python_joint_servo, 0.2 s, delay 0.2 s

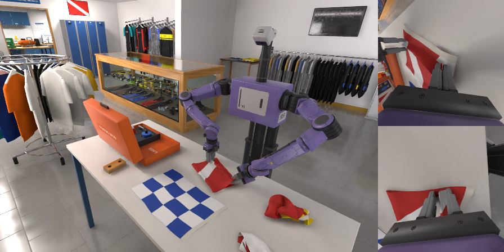R joints 70 42 75 118 -92 -87 27, 360 -111 17, 0 0 -100, -98 18 0, 27. L joints 93 47 45 101 -24 -34 -4, 420 118 25, -11 -66 -74, 24 71 -66, 6. Torso joints 826. Base. Camera 1297 604 776, -65 -64 -41, -71 71 2
right.servo_j([1.224, 0.741, 1.317, 2.058, -1.602, -1.516, 0.478])
right.gripper.move(0.027)
left.servo_j([1.620, 0.816, 0.778, 1.767, -0.421, -0.602, -0.073])
left.gripper.move(0.006)
torso.move(0.826)
base.move(0.000, 0.000, 0.000)

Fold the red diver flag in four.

right.servo_j([1.233, 0.745, 1.312, 2.080, -1.598, -1.523, 0.495])
right.gripper.move(0.000)
left.servo_j([1.619, 0.815, 0.779, 1.767, -0.420, -0.602, -0.073])
left.gripper.move(0.000)
